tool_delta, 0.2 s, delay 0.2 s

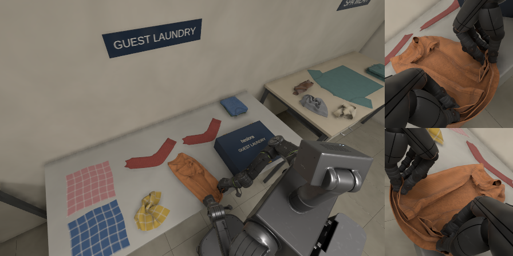R 236 1084 392, -1 98 -17, -91 6 41, 1, tips 14 31 105, 18 44 106, 7 46 105, -11 39 102, -23 40 92. L 168 1083 316, 17 99 1, 38 -6 -92, 0, tips 12 -33 104, 18 -40 105, 4 -40 104, -11 -38 103, -23 -40 92. Base. Camera 1116, 4 77 64, 100 -5 0

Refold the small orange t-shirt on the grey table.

R507483500506501499499t506545467i497472484m498488493r500500500l500500500 L507517500494501502500t507459470i496525484m501512493r500500500l500500500 B500500500
